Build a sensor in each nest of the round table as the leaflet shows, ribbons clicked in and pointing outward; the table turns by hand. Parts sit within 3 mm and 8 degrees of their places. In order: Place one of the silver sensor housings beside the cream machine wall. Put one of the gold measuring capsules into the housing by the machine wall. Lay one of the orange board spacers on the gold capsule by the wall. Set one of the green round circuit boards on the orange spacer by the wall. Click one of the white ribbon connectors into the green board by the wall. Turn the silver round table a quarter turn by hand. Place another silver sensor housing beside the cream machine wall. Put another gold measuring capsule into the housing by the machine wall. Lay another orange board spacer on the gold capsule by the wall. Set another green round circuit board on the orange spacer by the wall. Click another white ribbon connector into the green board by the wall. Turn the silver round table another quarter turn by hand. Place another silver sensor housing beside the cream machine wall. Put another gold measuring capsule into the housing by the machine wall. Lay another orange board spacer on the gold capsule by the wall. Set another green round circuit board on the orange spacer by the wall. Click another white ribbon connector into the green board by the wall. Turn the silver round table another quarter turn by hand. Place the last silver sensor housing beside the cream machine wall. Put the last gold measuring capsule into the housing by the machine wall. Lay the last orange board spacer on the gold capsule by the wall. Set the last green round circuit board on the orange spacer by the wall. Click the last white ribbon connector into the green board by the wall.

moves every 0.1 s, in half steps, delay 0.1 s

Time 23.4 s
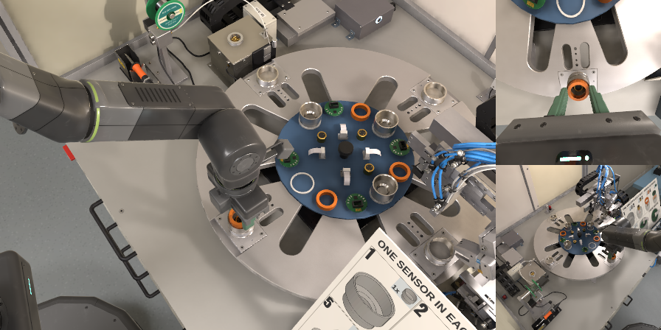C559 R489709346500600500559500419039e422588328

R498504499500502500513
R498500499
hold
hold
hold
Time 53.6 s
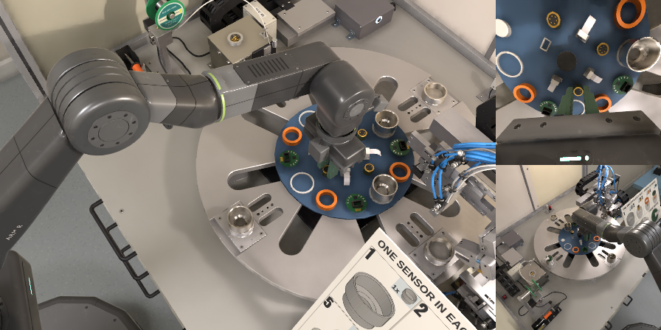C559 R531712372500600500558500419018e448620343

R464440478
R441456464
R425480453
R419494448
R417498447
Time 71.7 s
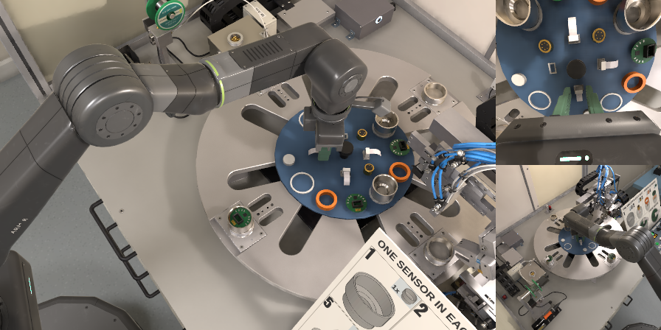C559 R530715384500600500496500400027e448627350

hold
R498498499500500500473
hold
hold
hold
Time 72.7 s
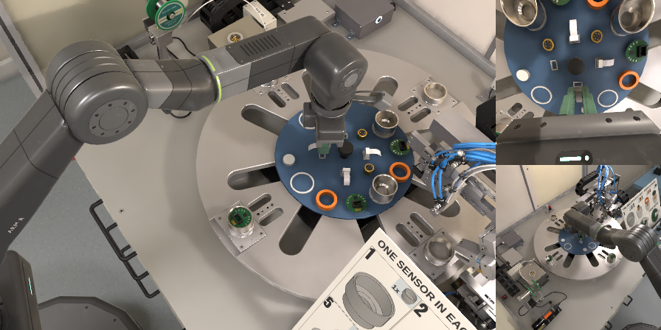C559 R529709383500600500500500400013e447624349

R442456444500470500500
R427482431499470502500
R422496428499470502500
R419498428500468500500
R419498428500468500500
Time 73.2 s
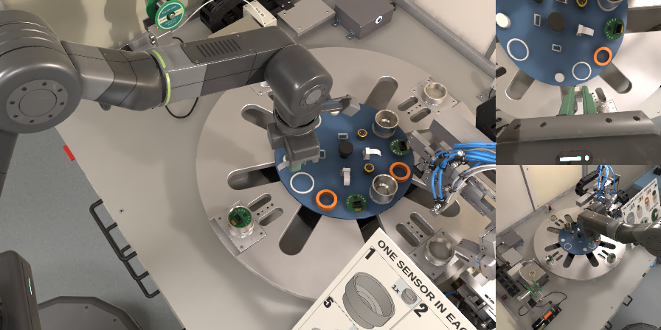C559 R509702364501600500532500405013e432598337

R421498426499470502500
R424500429499470502500
R429502436499472502500
R446512452499478502500
R466520469500486500500
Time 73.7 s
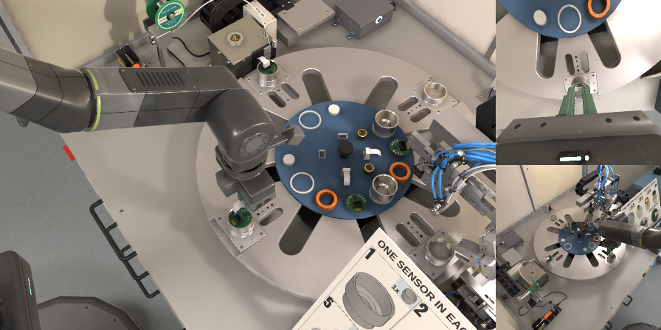C559 R491702348500600500554500416013e421587328

R484514484500494500500
R494502495
hold
hold
R498500499
R498504499
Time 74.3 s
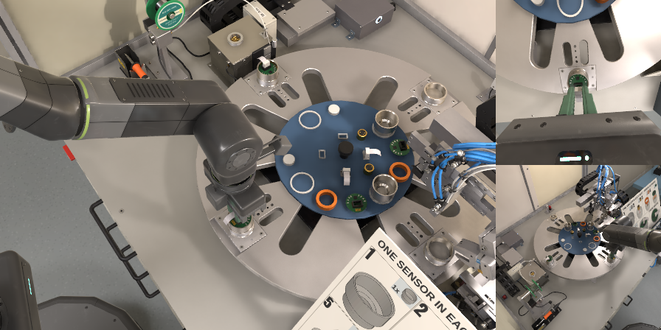C559 R488705345500600500558500418013e420586326

R498506499
R497506500
R497506500
R498508499
R498508499
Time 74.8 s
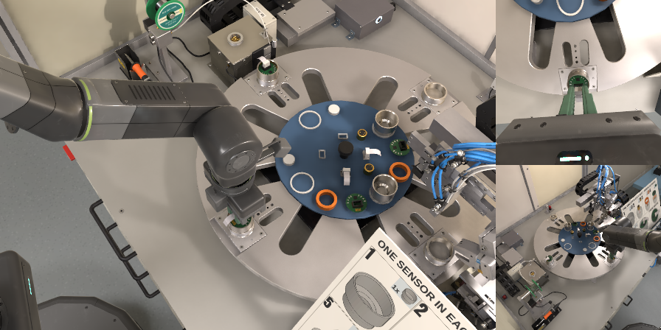C559 R488707345500600500558500418013e420587327

R498508499
R498506499
R498508499
R498510499
R498512499
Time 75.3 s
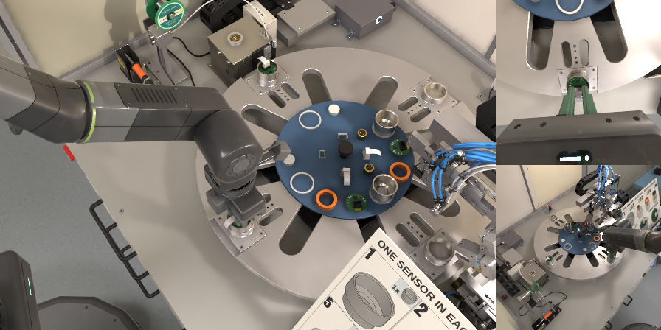C559 R488708345500600500558500418013e422587327

R497516500
R497518500
R498518499
hold
R498516499
R497512500
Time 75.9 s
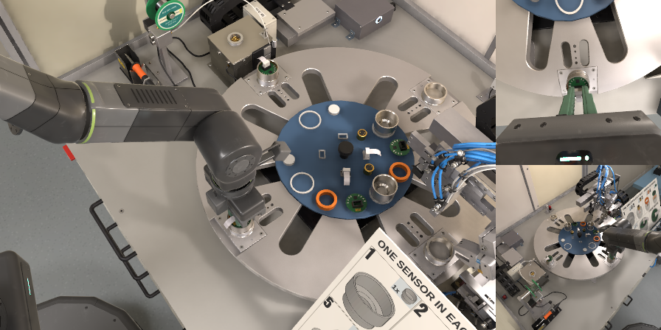C559 R488709345501600500558500418013e422588327

R497506500
R497502500
R498500499
hold
hold
R498500499500500500514
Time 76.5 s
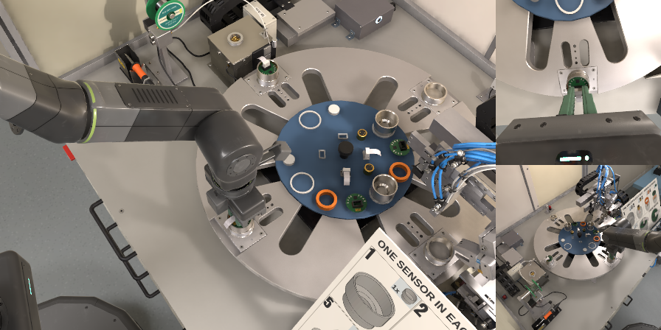C559 R488709345500600500558500418013e422588327

hold
hold
hold
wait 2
R503488500
R510470498500498500500
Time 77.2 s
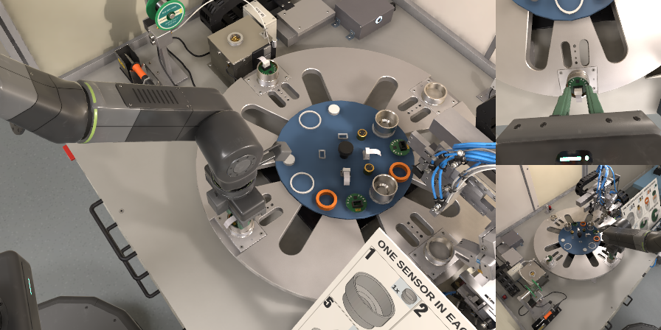C559 R488709345500600500558500418027e422588327

R531466494500494500500
R562476491500488500500
R586492488500484500489
R592502486500482500500
R581524487500482500500
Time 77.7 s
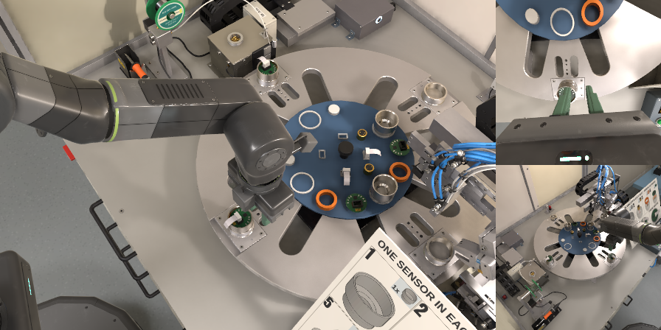C559 R504703343500600500566500425027e431593326

R557554490500482497500
R531568494500486497500
R510562498500492500500
R500546500
R497532500
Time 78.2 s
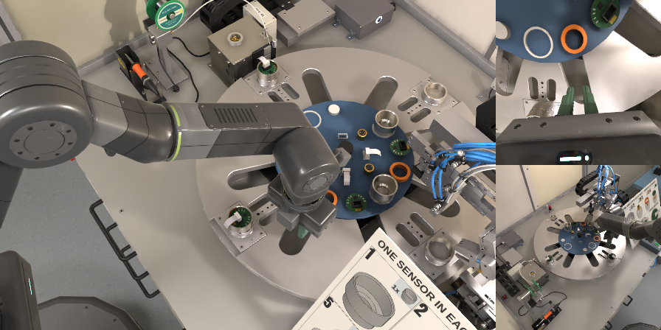C559 R515718341499600500575501433016e442604329

R497520500
R498512499
R496506502
R491502505501502498500
R481498510501506498500
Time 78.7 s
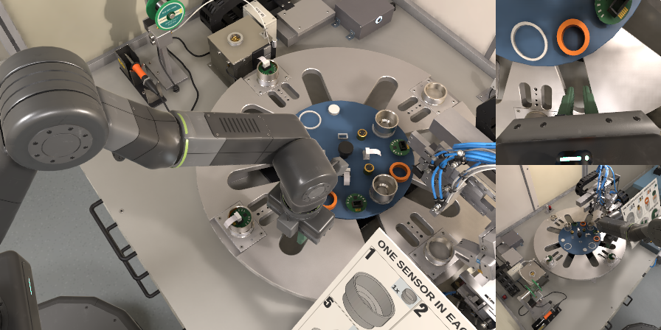C559 R515722342500600500574500433016e443606329

R469498518500510500500
R455498533499514502500
R443498546499518502500
R439498558502522501500
R441498568500524503500
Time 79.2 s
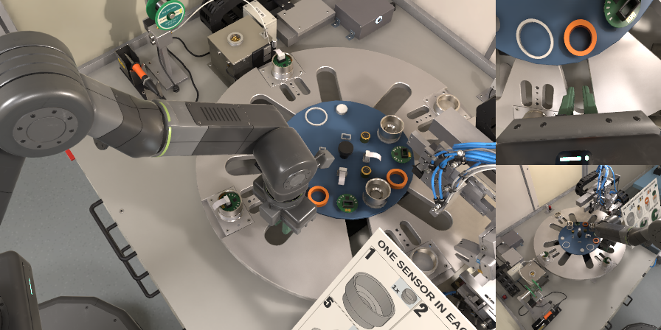C559 R506722350501600500565499424015e436601334

R446498575500526503500
R452498580502526501500
R459498583502526501500
R468498585500526503500
R480498587500526503500
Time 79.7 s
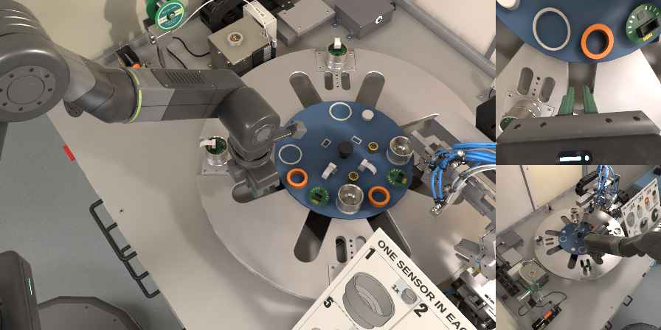C559 R495722368501600500546500411016e430601343

R488500589500526500500
R497500588500524500500
R505500585502524501500
R513498578503522500500
R516498568503520500500
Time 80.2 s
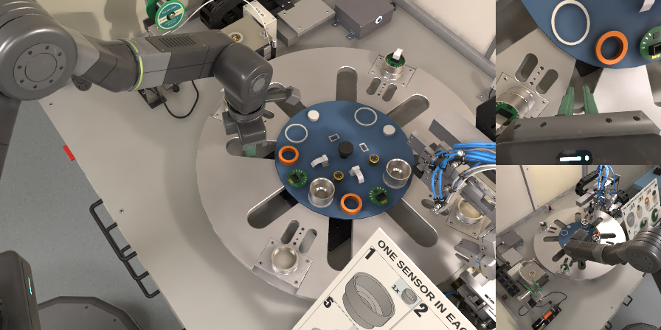C559 R493722392500600499523499403016e429608355

R518498554500518500500
R518498541500514500500
R515498528503510500500
R512498517503506500500
R506500508500504500500
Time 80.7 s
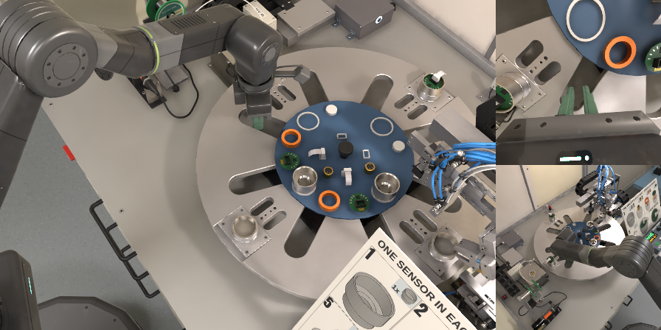C559 R498722407500600500508500400016e431617362

R503500503
R502498501500502500500
hold
hold
hold
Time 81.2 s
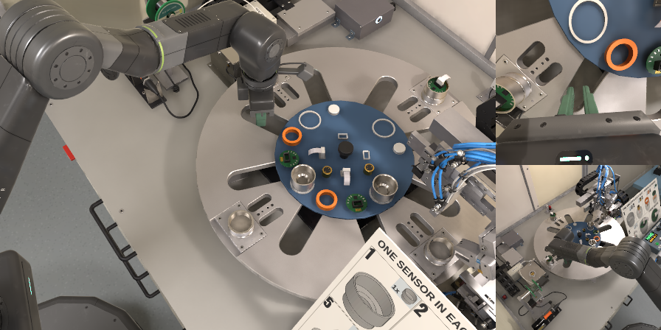C559 R499722409500600500506500400016e431619363

R498476499
R500452497501496498540
R502430491501486498540
R505422481500478500540
R517434457500476500540
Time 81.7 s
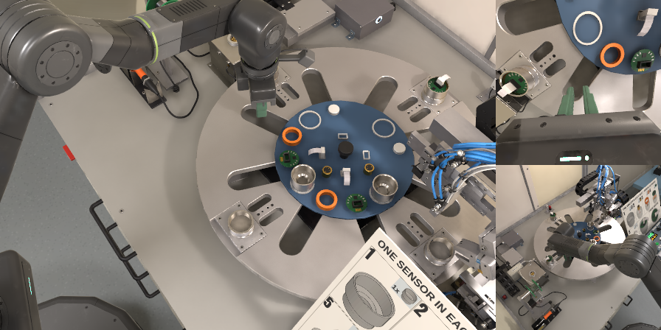C559 R499711408500600500513500401016e430614361

R529456433500474500540
R537478419499472502530
R540494414500472500500
R542498412500474500500
R539498413500474500500
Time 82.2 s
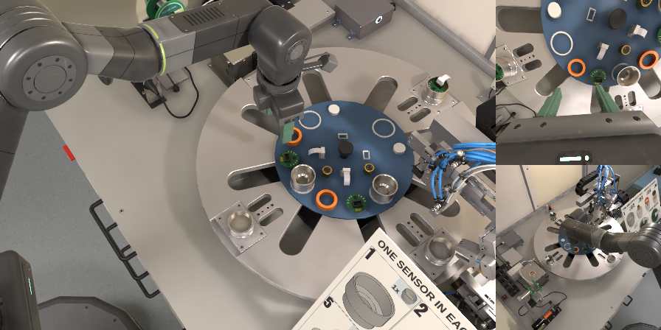C559 R510703386500600500540500408063e433607348

R536500416500474500500
R534502422498476499500
R527506439498480499500
R517510457500486500500
R508508478500492500500
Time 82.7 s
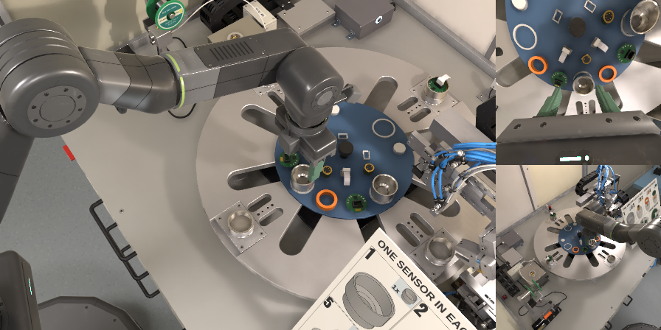C559 R518705368500600500558500419063e439607340

hold
hold
hold
hold
R498514499
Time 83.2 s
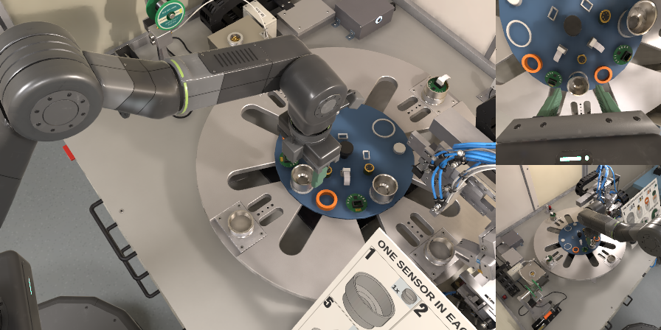C559 R519705367500600500559500419063e439607339

R499528502
R499530502
R498524499
R498516499
R498510499
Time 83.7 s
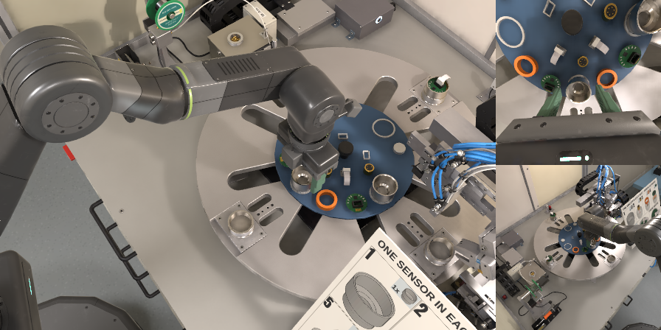C559 R519712367500600500559500419063e441610341

hold
hold
R498498499500500500460
R498498499500500500460
R498498499500500500460
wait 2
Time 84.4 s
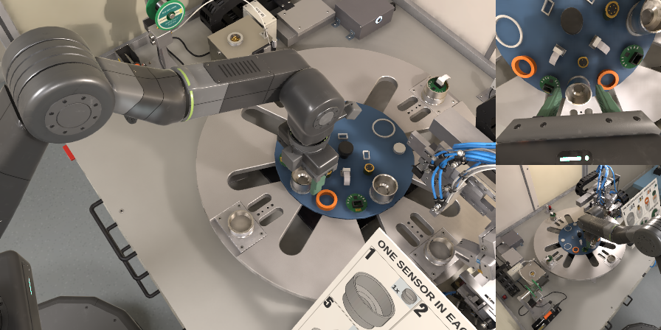C559 R519713367500600500559500419063e441610341

R498498499500500500460
R498494499500500500490
R497476497500500500490
R491456492501500498490
R465452473
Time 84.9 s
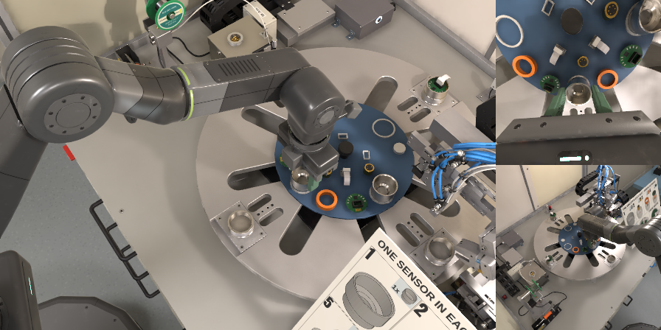C559 R519711367500600500559500419046e441609341

R436458455
R420474444
R413492438499500502500
R415502437
R421504442
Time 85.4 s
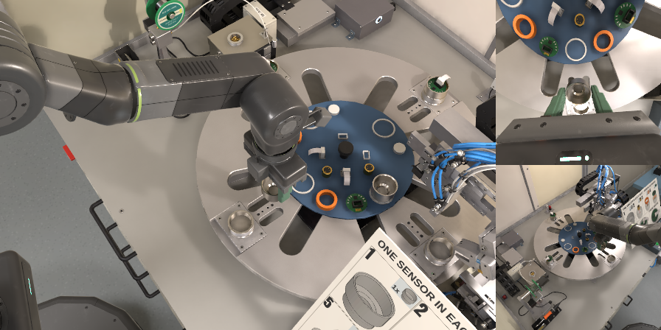C559 R500703353500600500559500419046e425591330

R441514459
R465526476
R486520488
R495504496
hold
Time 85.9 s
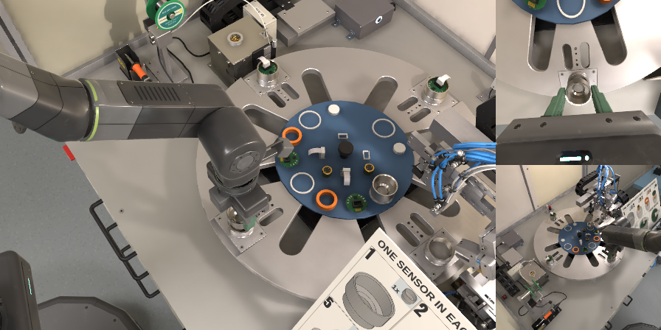C559 R489708345500600500559500419046e422588327

hold
R498498499
R498502499
R498506499
R498508499
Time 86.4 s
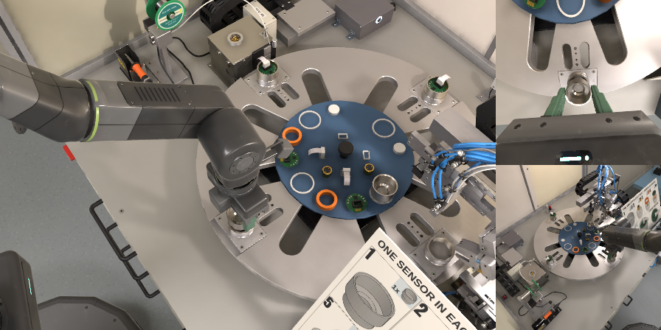C559 R489708345500600500559500419046e422588328

R497508500
R497510500
R500510500
R500508500
R498508499
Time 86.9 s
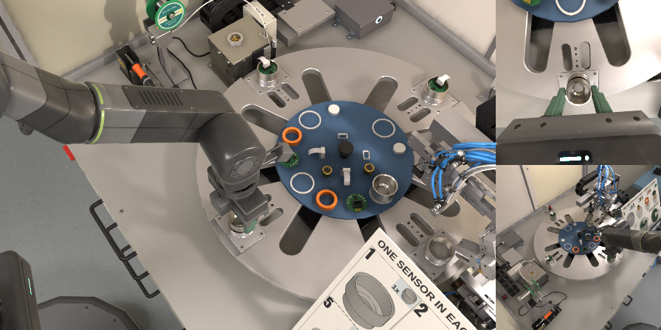C559 R489712346500600500559500419046e424589329

R497506497
R498502499
R498500499500502500511
R498500499
hold
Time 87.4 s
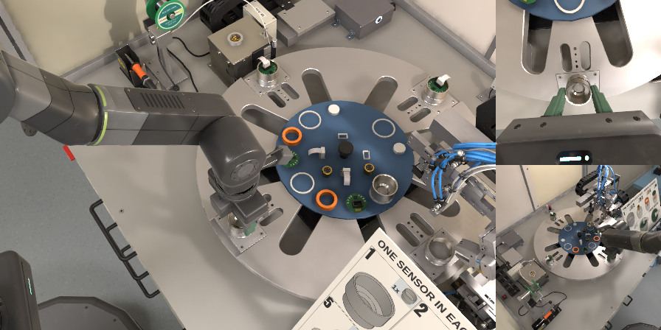C559 R489713346500600500558500419057e424590329

hold
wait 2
R502474501
R509450508500500500476
R535452524
R565468541
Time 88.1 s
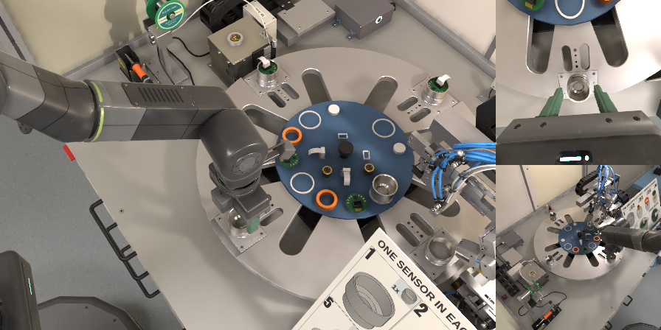C559 R491706347500600500558500419057e423589328

R584486552
R587494554
R586498556
R585498555
R586500553
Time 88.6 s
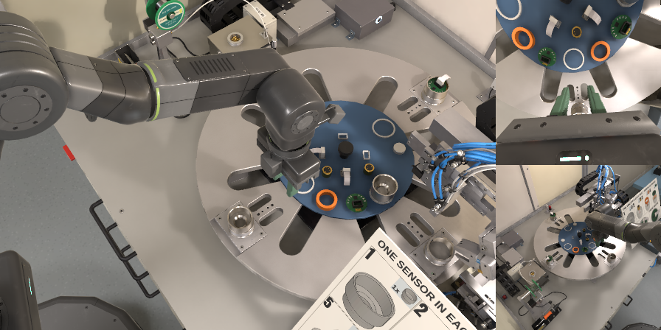C559 R512704360499600500558500419033e435600336

R578504550
R557516537
R535526521
R515518510
hold
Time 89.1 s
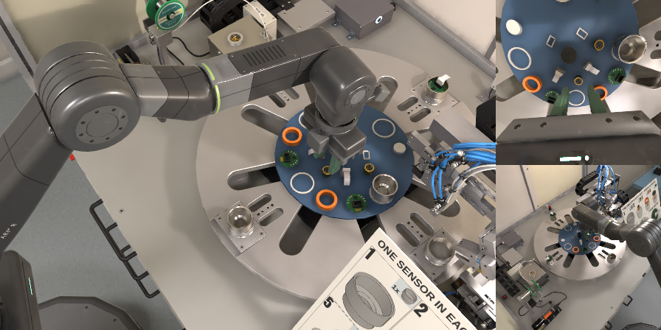C559 R530707372499600500558500419033e447619343

R498496499
hold
R498500499501500498500
R498512499
R500524497
